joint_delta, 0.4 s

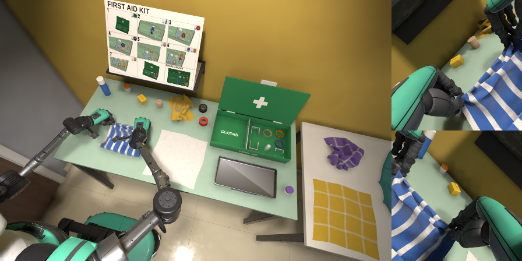R joints 78 38 -90 84 37 -36 52, 650 -93 76, 25 9 -96, 91 33 26, 0, tips 15 39 125, 23 50 126, 4 49 126, -12 47 122, -28 49 109. L joints 40 17 -32 86 21 -55 12, 644 78 78, 26 -9 -96, -91 32 -27, 0, tips 15 -40 125, 22 -52 126, 2 -47 125, -12 -47 122, -27 -48 110. Torso joints 270. Base. Camera 195 -456 1019, 48 7 -87, 23 -97 5

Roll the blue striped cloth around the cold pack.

R448575534635322492630500t503531485i496481491m501491495r500500500l500501500 L408538519634447536541500t504469485i497518491m502508496r500500500l500500500
